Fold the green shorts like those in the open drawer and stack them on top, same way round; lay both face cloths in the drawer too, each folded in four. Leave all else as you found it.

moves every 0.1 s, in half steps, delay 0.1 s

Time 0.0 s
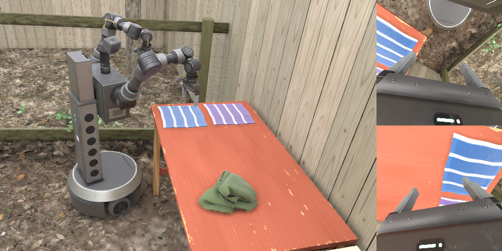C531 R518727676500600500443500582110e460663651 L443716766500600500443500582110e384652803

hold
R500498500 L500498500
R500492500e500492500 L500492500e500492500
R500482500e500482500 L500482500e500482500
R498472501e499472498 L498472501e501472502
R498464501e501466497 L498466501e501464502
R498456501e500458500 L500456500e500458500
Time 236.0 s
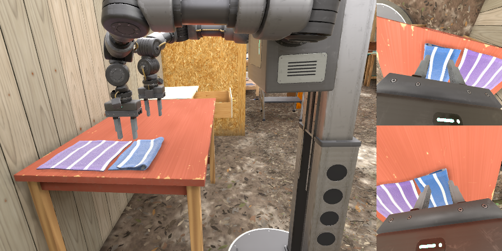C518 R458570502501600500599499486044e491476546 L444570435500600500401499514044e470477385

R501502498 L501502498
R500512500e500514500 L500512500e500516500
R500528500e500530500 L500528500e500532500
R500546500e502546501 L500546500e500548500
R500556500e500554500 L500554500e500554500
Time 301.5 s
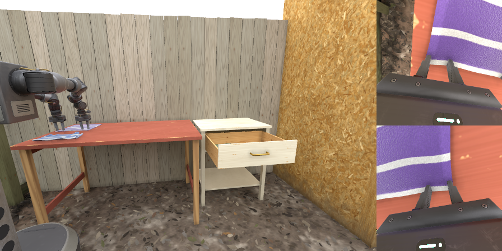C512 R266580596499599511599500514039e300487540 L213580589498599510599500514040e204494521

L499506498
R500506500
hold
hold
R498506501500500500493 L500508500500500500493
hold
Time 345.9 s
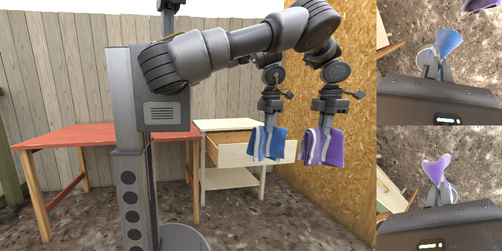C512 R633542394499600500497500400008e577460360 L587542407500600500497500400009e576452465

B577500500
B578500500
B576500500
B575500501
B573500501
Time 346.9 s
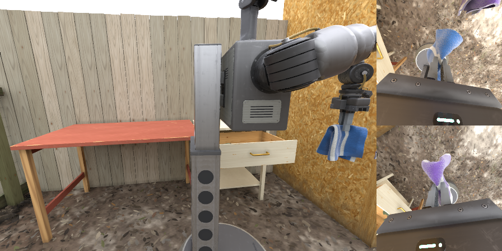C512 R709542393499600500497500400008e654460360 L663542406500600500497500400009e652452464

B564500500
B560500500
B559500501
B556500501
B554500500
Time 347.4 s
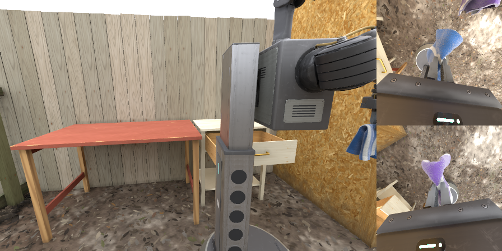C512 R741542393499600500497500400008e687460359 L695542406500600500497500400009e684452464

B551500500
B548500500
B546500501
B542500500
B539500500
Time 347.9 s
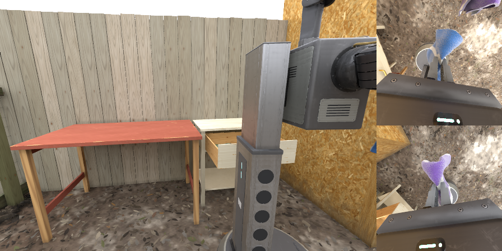C512 R766542393499600500497500400008e713460359 L720542406500600500497500400009e710452463

B536500500
B533500500
B530500500
B527500500
B523500500
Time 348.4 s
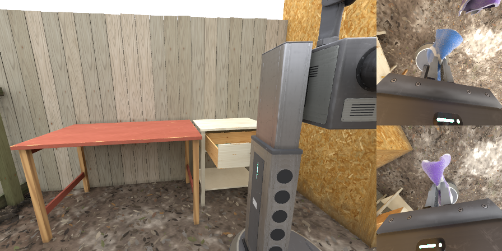C512 R783542393499600500497500400008e731460359 L737542405500600500497500400009e729452463

B520500500
B516500500
B512500500
B509500500
B506500500
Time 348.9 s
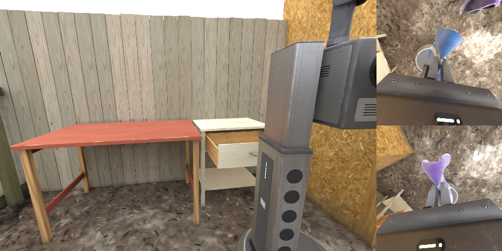C512 R792542393499600500497500400008e740460359 L746542405500600500497500400009e738452463

hold
B502500503
B502500509
B504500516
B505500523
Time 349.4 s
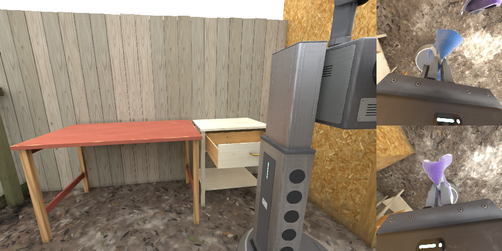C512 R794542395499600500498500400008e743460360 L747542407500600500499500400009e740452464

R501500504 B507501530
L500500503 B509501537
L500500503 B510501542
B511501547
R500500500500498500500 L501500502500498500500 B513501553
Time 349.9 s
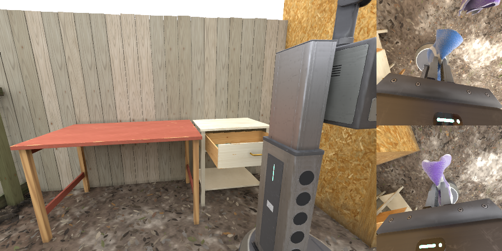C512 R799542415499600500510500401008e752460373 L752542421500600500510500401009e737452476

R498500501 B515501559
B515501563
L500500503 B516501568
R498498501 L498498501500498500500 B517502573
B519502576
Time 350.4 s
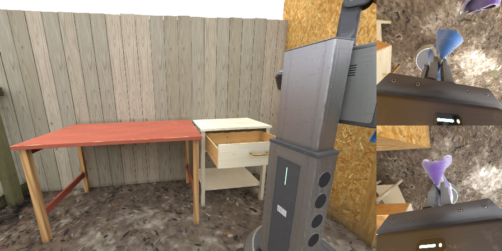C512 R803542453499600500533500405008e766460400 L755542448500600500533500406009e729452497

B519502579
R500500503500498500500 L498500501 B520502582
B520502584
B521502586
B522502589
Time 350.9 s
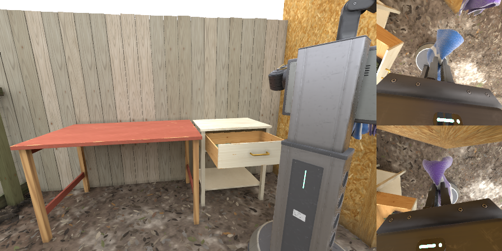C512 R794542501499600500559500419008e774460439 L750542483500600500559500419009e711452522

R497498500 B522502589
B522502590
B521502588
B521502589
B521503589
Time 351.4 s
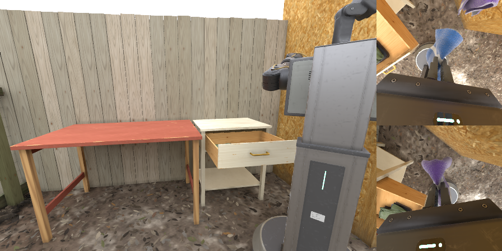C512 R770542549499600499581500442008e770460484 L733542518500600500582500442009e684452543

B520503586
B520503584
B519502579
B519502577
B518502574
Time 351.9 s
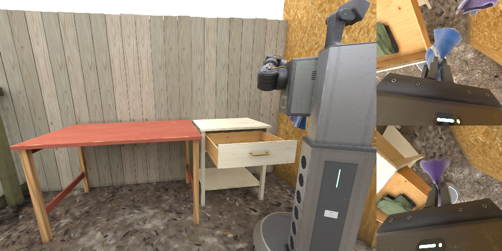C512 R733542585500600499595500469008e753460523 L708542544500600500595500469009e653452553

B517502571
B515502566
B514502562
B513502556
R503498498 B512502551
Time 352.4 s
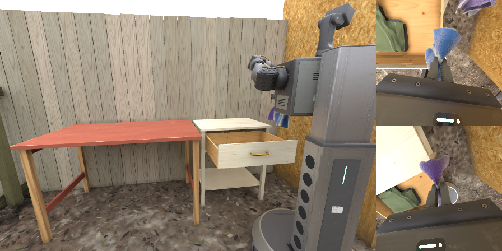C512 R697542605500600499600500493008e731460550 L683542559500600500600500493009e627452555

B511502545
B509502540
L502498499 B508502533
B506502527
R503498498 L503498498 B504502521
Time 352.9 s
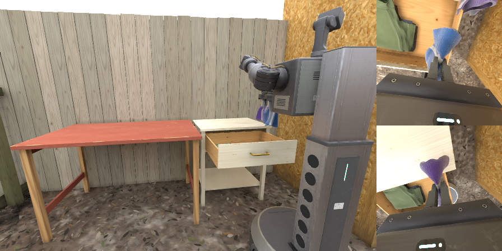C512 R674542612500600499600500508008e714460564 L666542565500600500600500508009e611452552

B502502515
R504498499 L504500499 B501502509
hold
hold
hold
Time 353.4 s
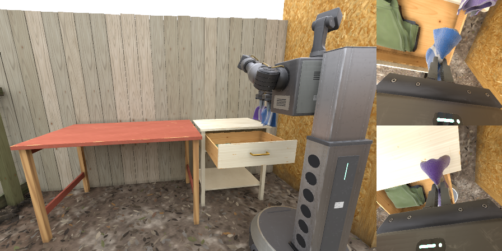C512 R670542613500600499599500511008e710460567 L663542566500600500599500511009e607452551

B500500500
hold
hold
hold
hold
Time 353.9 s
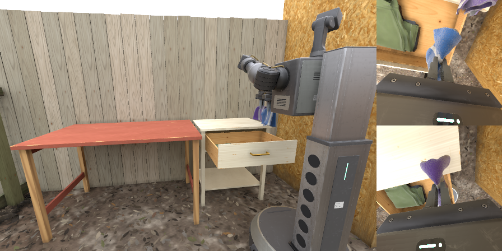C512 R669542613500600499599500511008e710460567 L663542566500600500599500511009e607452551

hold
hold
hold
hold
hold
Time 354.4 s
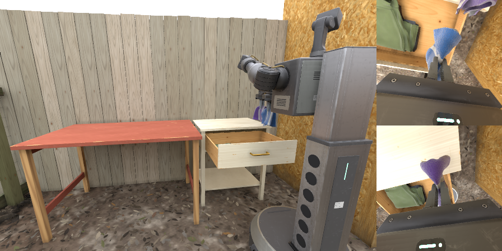C512 R670542613500600499599500511008e710460567 L663542566500600500599500511009e607452551

hold
hold
hold
hold
hold
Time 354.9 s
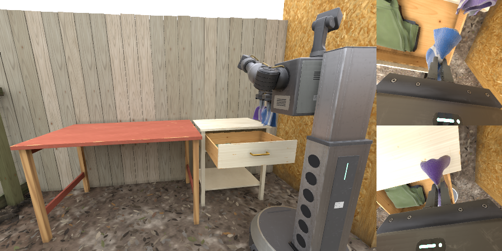C512 R669542613500600499599500511008e710460567 L663542566500600500599500511009e607452551

hold
hold
hold
hold
hold
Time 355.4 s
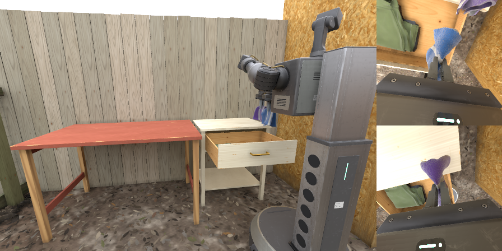C512 R669542613500600499599500511008e710460567 L663542566500600500599500511009e607452551

hold
hold
hold
hold
hold
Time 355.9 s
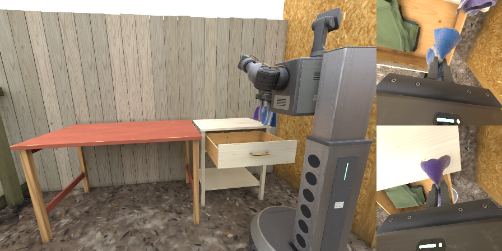C512 R669542613500600499599500511008e710460567 L663542566500600500599500511009e607452551

hold
hold
hold
hold
hold
L505512474500498500500
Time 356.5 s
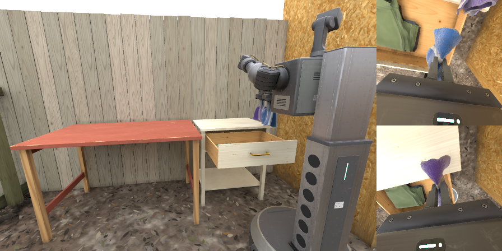C512 R670542613500600499599500511008e710460567 L663542566500600500599500511009e607452551

L510524450
L514532432500496500500
L514532435
L513542443500498497500
L514554455
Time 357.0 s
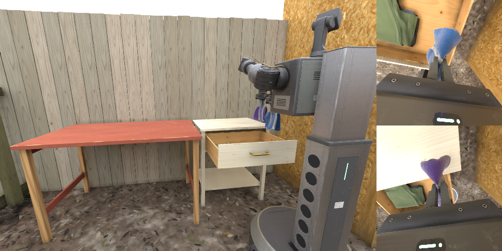C512 R670542613500600499599500511008e710460567 L666548553500600500599500512009e608456552

L513562463501498494500
L514566465501498494500
L514580475501498492500
L515594486500498487500e498578514
L515604494503500483500e491590512
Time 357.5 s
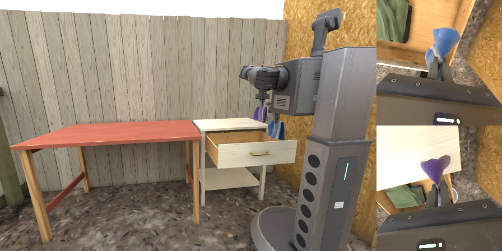C512 R670542613500600499599500511008e710460567 L669566545505600501599495513009e612469555

L515604496503500483500e484592509
Re500500500 L516596495503498483500e486590505
L520586497503498483500
L523578498505500484500
L520574497504500485500
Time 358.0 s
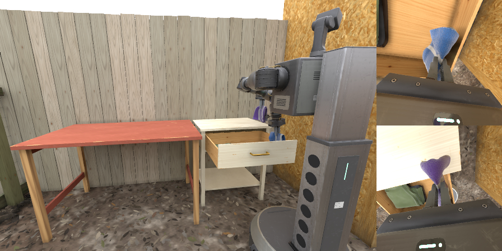C512 R669542613500600499599500511008e710460567 L674589544518598502598482513009e609490557

L512546499
hold
L500500500500500497500
hold
hold
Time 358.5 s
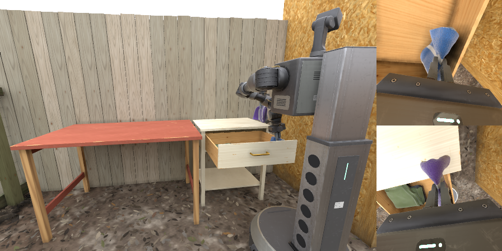C512 R670542613500600499599500511008e710460567 L676597544523597503596477513009e607500556

hold
hold
L502498499502500499500
hold
hold
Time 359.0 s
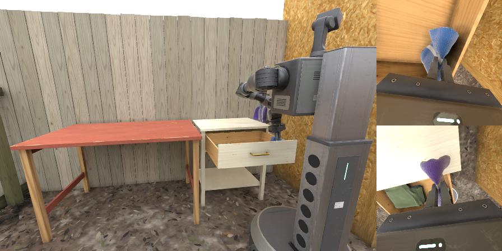C512 R670542613500600499599500511008e710460567 L676597544523597504596476512009e607500556

L500500500
hold
hold
hold
hold
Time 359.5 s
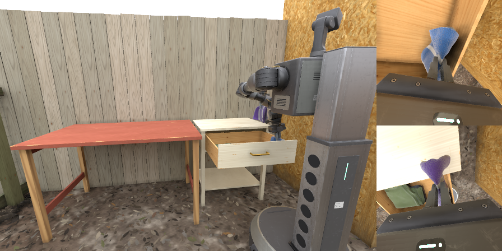C512 R670542613500600499599500511008e710460567 L676597544523597504596476512009e607500556

hold
hold
hold
hold
hold
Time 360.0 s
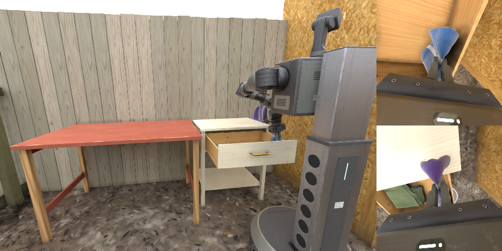C512 R670542613500600499599500511008e710460567 L676597544523597504596476512009e607500556

hold
hold
hold
hold
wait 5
L499514498499500496500
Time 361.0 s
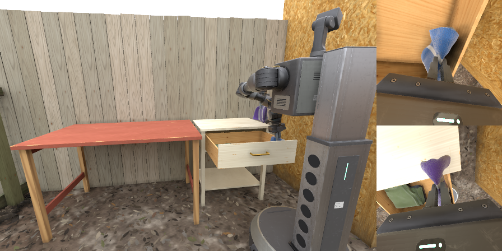C512 R670542613500600499599500511008e710460567 L676597544523597504596476512009e607500556

L490526497501502492500
L468528494502502489500
L444520492502500489500
L429520488500500487500
L426524488502500486500e394524481
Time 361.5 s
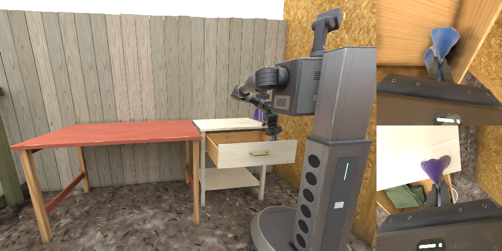C512 R670542613500600499599500511008e710460567 L669602543529595504595470511009e598506555

L427532489503500483500e389534470
L432540488503500483500e391542461
L436550490501500484500e398550453
L441556491503500488500e414550451
L450556492501500492500e436552453
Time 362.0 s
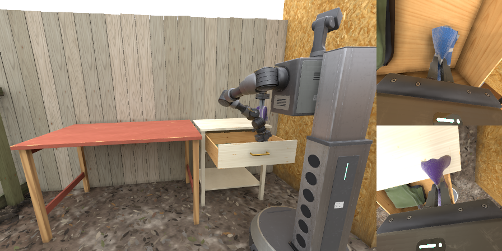C512 R669542613500600499599500511008e710460567 L652612540541591506591459511008e572514548

L461550494e447556452
L478532497e468540467
L490514497e487520482
Le499504496
hold
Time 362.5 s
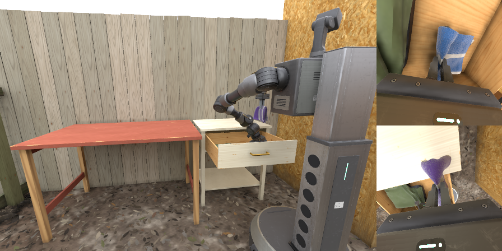C512 R669542613500600499599500511008e710460567 L645621539543590506590457511008e561524539

hold
hold
hold
hold
hold
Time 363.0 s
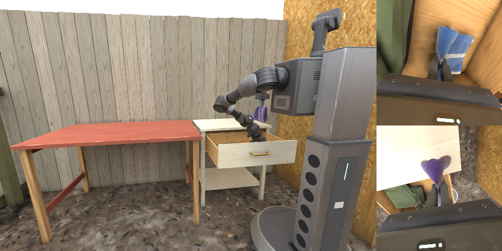C512 R669542613500600499599500511008e710460567 L645621539543590506590457511008e561524539

hold
hold
hold
hold
hold
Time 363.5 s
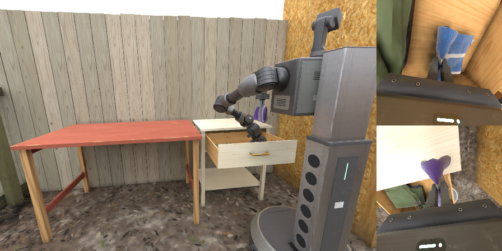C512 R669542613500600499599500511008e710460567 L645621539543590506590457511008e561524539

hold
hold
hold
hold
hold
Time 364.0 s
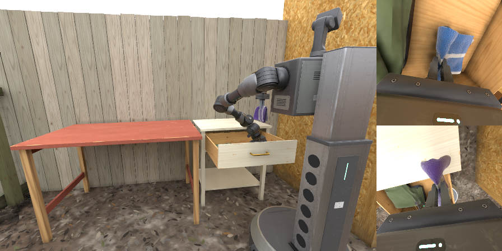C512 R669542613500600499599500511008e710460567 L645621539543590506590457511008e561524539

hold
hold
hold
hold
hold
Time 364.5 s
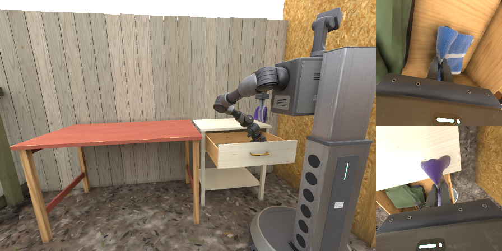C512 R669542613500600499599500511008e710460567 L645621539543590506590457511008e561524539

hold
hold
L497510500501498502500
L493518500500498503526
L494516499
L498506501500500500500
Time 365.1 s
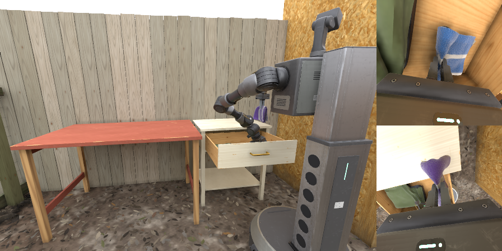C512 R669542613500600499599500511008e710460567 L644622539542591506590458511013e562525539

hold
L499500498500500500506
L494494499
L489486498
L484468499500500503500
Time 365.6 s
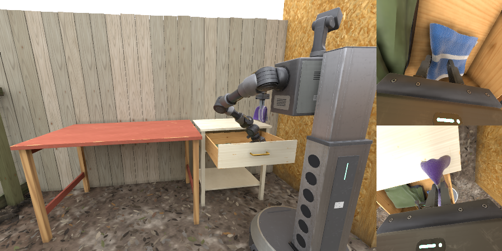C512 R670542613500600499599500511008e710460567 L644623539541591506590458511040e561525539

L479454498499500506500
L476444498500500507500
L473442497499500508500
L474436499498500511500
L475432503498500514500
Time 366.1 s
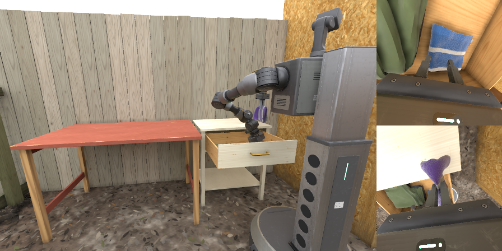C512 R670542613500600499599500511008e710460567 L638612539538592506592462512040e558516540

L478430504497500517500e523418535
L479430505496500518500
L478428507496500518500
L476428505497500520500
L476434508497500520500
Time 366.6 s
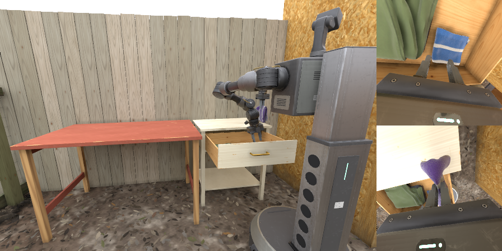C512 R670542613500600499599500511008e710460567 L633595540525597504596474512040e562497547

L478438511497502520500
L478440514497500520500
L478440514495500521500
L475440513495500521500e538422504
L480444513497500520500
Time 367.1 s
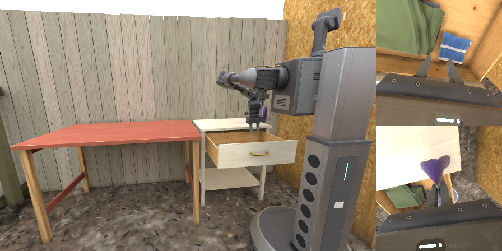C512 R669542613500600499599500511008e710460567 L627579542509600502599491513040e569478551

L486462508498500514500
hold
hold
hold
hold
